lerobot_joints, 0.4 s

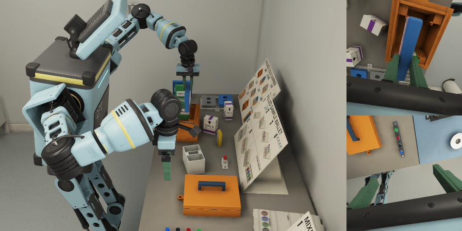R joints 120 70 -89 98 -80 108 -151, 411 -441 359, 1 0 -100, 0 -100 0, 110. L joints -38 135 39 104 115 -67 -53, 449 306 250, 1 0 -100, -100 7 -1, 22. Torso joints 511. Base. Camera 491 -1278 1036, -6 85 -51, 100 6 -2
{"right_j1.pos": 120.0, "right_j2.pos": 70.4, "right_j3.pos": -89.4, "right_j4.pos": 97.8, "right_j5.pos": -80.4, "right_j6.pos": 108.4, "right_j7.pos": -151.1, "right_grip.pos": 100, "left_j1.pos": -38.2, "left_j2.pos": 135.3, "left_j3.pos": 38.6, "left_j4.pos": 103.8, "left_j5.pos": 115.4, "left_j6.pos": -67.0, "left_j7.pos": -53.2, "left_grip.pos": 20, "t1.pos": 510.6, "forward.pos": 0.0, "left.pos": 0.0, "turn_left.pos": 0.0}

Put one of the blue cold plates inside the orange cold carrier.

{"right_j1.pos": 120.0, "right_j2.pos": 70.5, "right_j3.pos": -89.4, "right_j4.pos": 98.0, "right_j5.pos": -80.4, "right_j6.pos": 108.4, "right_j7.pos": -151.0, "right_grip.pos": 100, "left_j1.pos": -42.1, "left_j2.pos": 137.7, "left_j3.pos": 39.8, "left_j4.pos": 98.2, "left_j5.pos": 116.8, "left_j6.pos": -66.6, "left_j7.pos": -55.9, "left_grip.pos": 0, "t1.pos": 510.6, "forward.pos": 0.0, "left.pos": 0.0, "turn_left.pos": 0.0}
